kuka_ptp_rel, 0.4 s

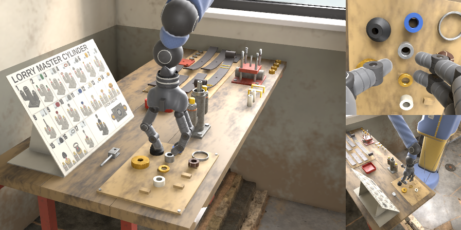R joints 106 8 -122 87 -62 17 4, 813 51 61, -1 -2 -100, -96 26 0, 32, tips 0 -28 177, 15 26 178, -15 27 178. Torso joints 684. Base. Camera 775 1106 629, 2 -91 -41, -100 -3 2

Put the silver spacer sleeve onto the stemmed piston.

PTP_REL {A1 -0.11, A2 -0.21, A3 0.02, A4 -0.31, A5 -0.02, A6 0.06, A7 -0.06}
GRIP(32.4)
